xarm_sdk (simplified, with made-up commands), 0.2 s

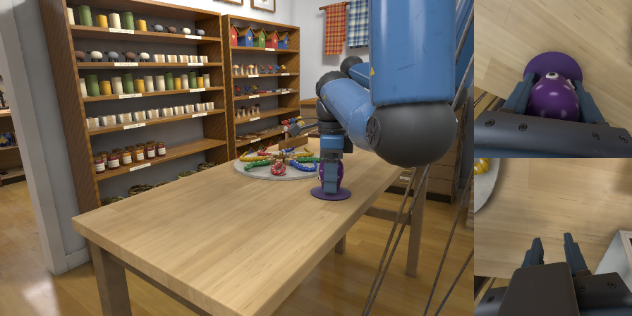R 474 -284 74, 0 0 -100, 56 -83 0, 34. L 276 75 27, 1 0 -100, 59 -80 0, 57. Base. Camera -167 661 285, 79 -56 -25, -59 -81 -5
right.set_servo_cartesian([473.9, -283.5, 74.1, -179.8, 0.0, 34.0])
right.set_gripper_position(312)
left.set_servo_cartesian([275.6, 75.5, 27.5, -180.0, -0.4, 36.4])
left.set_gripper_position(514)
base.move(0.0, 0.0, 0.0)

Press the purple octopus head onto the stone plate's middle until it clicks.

right.set_servo_cartesian([473.8, -283.4, 74.3, -179.9, 0.0, 34.0])
left.set_servo_cartesian([275.1, 75.7, 27.4, -179.9, -0.4, 36.4])
left.set_gripper_position(424)
